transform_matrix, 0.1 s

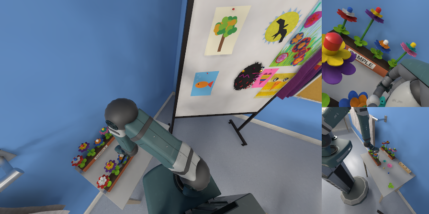R 355 334 146, -7 11 -99, 81 58 1, 5, tips 18 33 106, 18 61 108, 6 45 63. Base. Camera 15 148 962, 64 -21 -74, -32 -95 0
matrix: -0.578 0.813 -0.073 0.355 0.805 0.583 0.115 0.334 0.136 0.008 -0.991 0.146; gripper: 0.005; thumb: 0.018 0.033 0.106; index: 0.018 0.061 0.108; middle: 0.006 0.045 0.063
base: 0.000 0.000 0.000

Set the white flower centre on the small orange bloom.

matrix: -0.580 0.812 -0.071 0.352 0.803 0.584 0.117 0.337 0.136 0.010 -0.991 0.137; gripper: 0.000; thumb: 0.018 0.036 0.104; index: 0.019 0.055 0.105
